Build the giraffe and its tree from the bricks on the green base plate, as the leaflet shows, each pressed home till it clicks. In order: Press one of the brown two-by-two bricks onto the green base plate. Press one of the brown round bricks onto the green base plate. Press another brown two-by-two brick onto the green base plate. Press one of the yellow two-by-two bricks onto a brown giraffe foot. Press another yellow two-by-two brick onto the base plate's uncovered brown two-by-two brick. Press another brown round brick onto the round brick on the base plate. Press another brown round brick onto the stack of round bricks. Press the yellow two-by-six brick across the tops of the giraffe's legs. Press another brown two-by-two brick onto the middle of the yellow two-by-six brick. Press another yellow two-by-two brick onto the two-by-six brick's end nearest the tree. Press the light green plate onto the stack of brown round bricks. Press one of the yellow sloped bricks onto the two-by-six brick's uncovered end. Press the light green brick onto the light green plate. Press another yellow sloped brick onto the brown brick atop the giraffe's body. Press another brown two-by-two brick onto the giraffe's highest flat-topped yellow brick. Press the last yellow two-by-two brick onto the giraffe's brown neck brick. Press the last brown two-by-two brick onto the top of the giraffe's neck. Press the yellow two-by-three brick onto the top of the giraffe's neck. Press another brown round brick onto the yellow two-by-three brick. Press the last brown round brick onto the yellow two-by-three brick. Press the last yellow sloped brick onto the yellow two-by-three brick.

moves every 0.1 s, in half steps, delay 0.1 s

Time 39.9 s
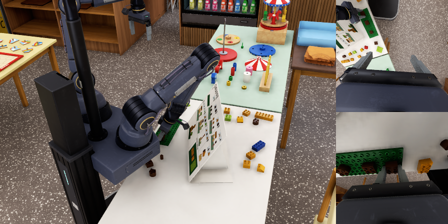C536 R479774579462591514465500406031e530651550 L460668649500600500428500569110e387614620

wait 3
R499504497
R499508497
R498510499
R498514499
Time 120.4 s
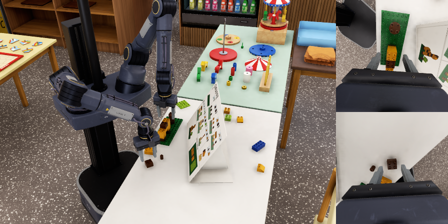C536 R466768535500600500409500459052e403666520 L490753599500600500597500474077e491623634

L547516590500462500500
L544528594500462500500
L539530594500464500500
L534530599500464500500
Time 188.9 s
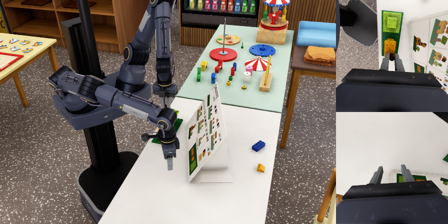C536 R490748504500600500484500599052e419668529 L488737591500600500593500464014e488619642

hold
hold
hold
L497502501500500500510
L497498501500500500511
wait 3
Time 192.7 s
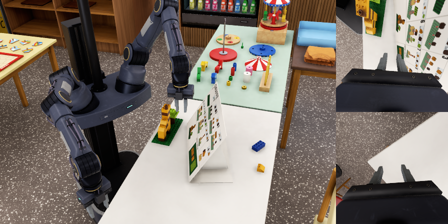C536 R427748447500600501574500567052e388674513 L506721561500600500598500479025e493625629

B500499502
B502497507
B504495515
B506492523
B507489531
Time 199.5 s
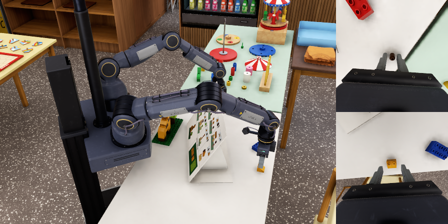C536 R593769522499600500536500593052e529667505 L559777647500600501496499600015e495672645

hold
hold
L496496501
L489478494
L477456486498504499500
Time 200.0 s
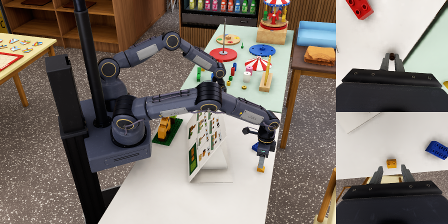C536 R593769522499600500536500593052e529667505 L559777647500600501496499600014e495670645

L453444469498508499500
L430442451500510500500
L417446443501512503500
L416448442499512502500
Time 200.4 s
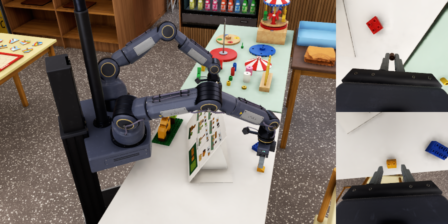C536 R593769522499600500536500593052e529667505 L547765639501600501502499600014e487652643

L417448443499512502500
L416448442500514500500
L417450443500512500500
L417450443499512502500
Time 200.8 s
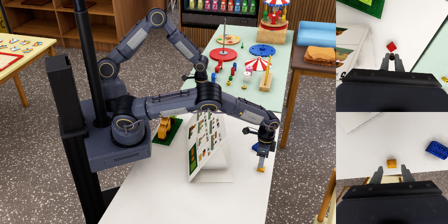C536 R593769522499600500536500593052e529667505 L529754626501600501512499599014e476635638

L417450443499512502500
L416448442499512502500
L417448443499512502500
L417448443500512500500
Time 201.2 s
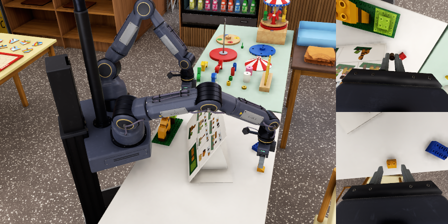C536 R593769522499600500536500593052e529667505 L511743613500600501521499598014e462623634

L419450443500512500500
L416450440499512502500
L419454443499512502500
L424462447499512502500
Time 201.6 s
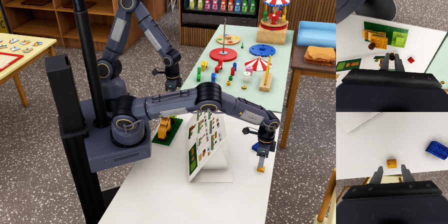C536 R592769522499600500536500593052e529667505 L493732600501600501530499595014e448616631

L445494462497508501500
L469526480498504499500
L486536491500502500500
L494528498
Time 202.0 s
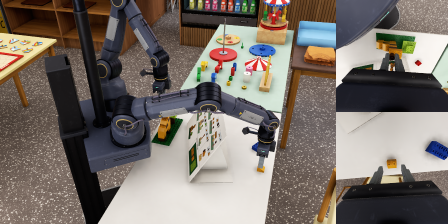C536 R593769522499600500536500593052e529667505 L483732593500600501535499594014e447615628

L497514501
L497504501
hold
hold
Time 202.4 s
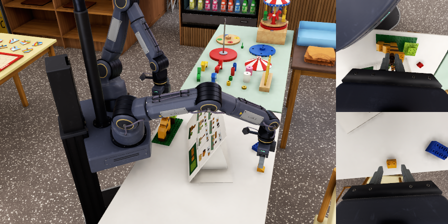C536 R593769522499600500536500593052e529667505 L483735593500600501535499594014e449615627

hold
hold
hold
L499498502
hold
hold
L497500501
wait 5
L502498501
L504498499
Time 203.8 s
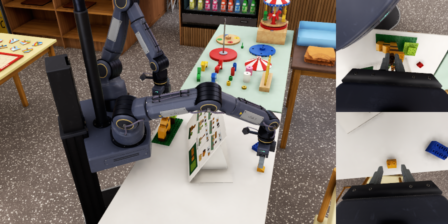C536 R593769522499600500536500593052e529667505 L483735593500600501535499594014e449615627

L504500499
L503502499
L500506500
L497508501
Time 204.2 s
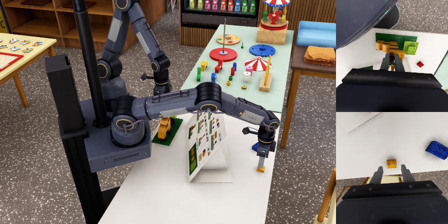C536 R593769522499600500536500593052e529667505 L485736592500600501535499594014e450616627

L496506501
L496506501
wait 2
L496510501
L496514501
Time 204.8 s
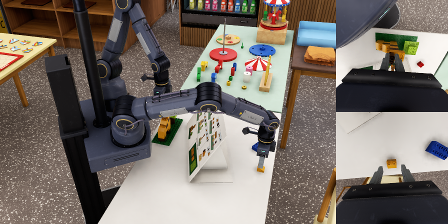C536 R592769522499600500536500593052e529667505 L485736592501600501535499594015e451616627

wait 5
L496506501500500500510
L495500503500500500511
L496498501
L497498501
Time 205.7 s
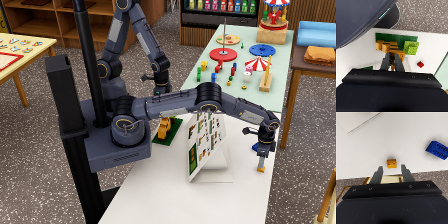C536 R593769522499600500536500593052e529667505 L484737592500600501535499594026e450616627

hold
L497496501
L497476501
L497460501
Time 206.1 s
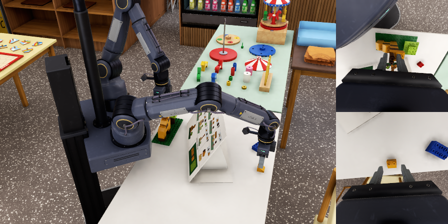C536 R593769522499600500536500593052e529667505 L485734592500600501535499594025e449615628

L497470501
hold
hold
L497500501500500500474
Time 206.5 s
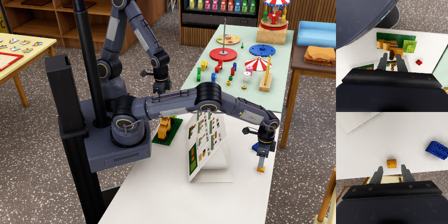C536 R593769522499600500536500593052e529667505 L485731592500600501535499594025e446615629

L497500501
hold
hold
hold
hold
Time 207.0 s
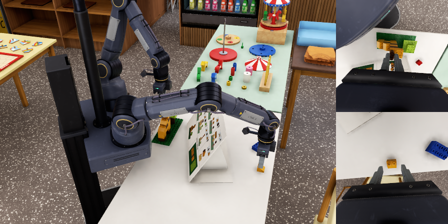C536 R593769522499600500536500593052e529667505 L485731593500600501535499594000e446615629

hold
L497506501
L498514499
L498520499
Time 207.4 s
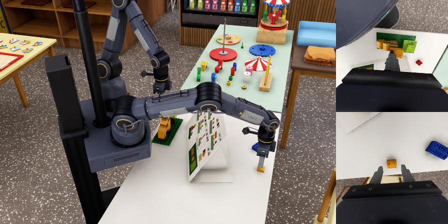C536 R593769522499600500536500593052e529667505 L485732593500600501535499594000e447615629

L497520501
L497516501
hold
hold
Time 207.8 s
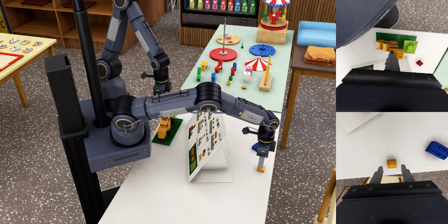C536 R592769522499600500536500593052e529667505 L485733592501600501535499594000e448615628

hold
R500526500
R501550498501502498471
R501542498
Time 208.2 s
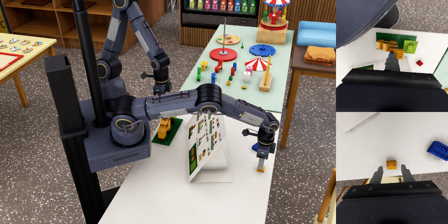C536 R593774522499600500537500593052e530671506 L485733592501600501535499594000e448615628

R500520500
hold
hold
hold
